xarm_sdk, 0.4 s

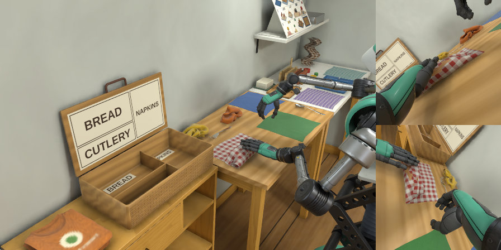R 576 -190 909, 2 1 -100, 69 72 3, 35, tips 15 22 124, 21 72 125, 4 72 125, -13 72 121, -27 75 109. L 504 47 804, 54 -4 -84, -84 6 -54, 30, tips 56 -104 74, 26 -143 97, 4 -154 102, -18 -145 98, -40 -123 85. Base. Camera -87 1342 1712, 54 -70 -46, -80 -61 0
right.set_servo_cartesian([576.3, -189.8, 909.4, 178.5, 0.4, 136.1])
right.set_gripper_position(314)
right.move_thumb(14.8, 21.5, 124.0)
right.move_index(21.0, 71.8, 125.0)
right.move_middle(4.1, 72.1, 124.9)
right.move_ring(-12.9, 72.0, 121.4)
right.move_little(-27.4, 74.6, 109.0)
left.set_servo_cartesian([503.5, 46.6, 804.2, -147.4, 0.0, -94.1])
left.set_gripper_position(261)
left.move_thumb(55.9, -103.9, 74.4)
left.move_index(26.5, -143.1, 97.3)
left.move_middle(4.2, -153.7, 101.9)
left.move_ring(-17.7, -145.0, 97.6)
left.move_little(-39.6, -123.1, 85.2)
base.move(0.0, 0.0, 0.0)

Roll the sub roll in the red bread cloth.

right.set_gripper_position(318)
right.move_thumb(14.7, 21.1, 124.5)
right.move_middle(4.2, 72.1, 124.9)
right.move_ring(-12.9, 72.1, 121.3)
right.move_little(-28.0, 74.2, 109.3)
left.set_servo_cartesian([504.5, 46.8, 800.7, -147.4, 0.0, -94.1])
left.set_gripper_position(264)
left.move_thumb(55.5, -103.8, 74.5)
left.move_index(26.4, -143.3, 97.1)
left.move_middle(4.4, -152.9, 102.5)
left.move_ring(-17.8, -144.6, 97.8)
left.move_little(-39.8, -122.8, 84.6)
base.move(0.0, -0.1, 0.0)
